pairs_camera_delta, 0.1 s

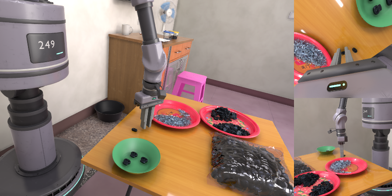R -4 107 711, -12 89 43, -78 18 -59, 16. Camera 426, 12 -90 -43

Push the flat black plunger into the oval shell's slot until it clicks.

position x=-4 y=-2 z=+2 rotation rx=+2.8 ry=-20.1 rz=-9.6 grip=-16
